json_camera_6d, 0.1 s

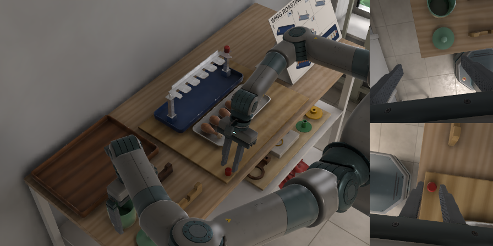R 155 145 1738, -13 82 56, -76 -45 47, 35. L -133 249 1395, 3 69 72, 66 -56 51, 128. Base. Camera 1415, -3 -69 -72
{"right": {"position": [0.155, 0.145, 1.738], "rotation": [-0.636, 0.365, -0.680, -0.761, -0.447, 0.471], "gripper": 0.035}, "left": {"position": [-0.133, 0.249, 1.395], "rotation": [-0.754, -0.456, 0.473, 0.656, -0.559, 0.508], "gripper": 0.128}, "base": [0.000, 0.000, 0.000]}

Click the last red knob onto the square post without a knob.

{"right": {"position": [0.153, 0.162, 1.754], "rotation": [-0.635, 0.364, -0.681, -0.761, -0.447, 0.470], "gripper": 0.035}, "left": {"position": [-0.133, 0.249, 1.395], "rotation": [-0.754, -0.456, 0.472, 0.656, -0.558, 0.508], "gripper": 0.128}, "base": [0.000, 0.000, 0.000]}
